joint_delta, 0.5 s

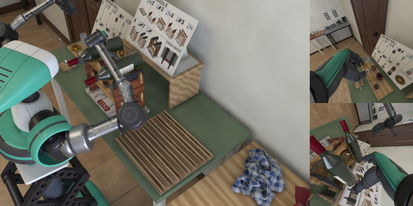R joints 113 29 -65 108 87 -73 -18, 434 60 1262, 62 2 -78, -2 100 1, 96, tips 15 -12 123, 21 102 126, 4 106 126, -13 107 121, -28 102 104. L joints 150 77 -115 99 59 -101 97, 488 515 1237, 40 2 -91, -13 -99 -8, 20, tips 15 -29 124, 21 -65 126, 4 -64 125, -13 -65 122, -27 -67 110. Torso joints 261. Base. Camera -84 -983 2087, 42 57 -71, 80 -60 0

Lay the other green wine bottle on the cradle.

R506494504492504494499500t500500500i500504498m500500499r500500500l499503498 L501500501500500500500501t500500500i500500500m500501500r500500500l500501500
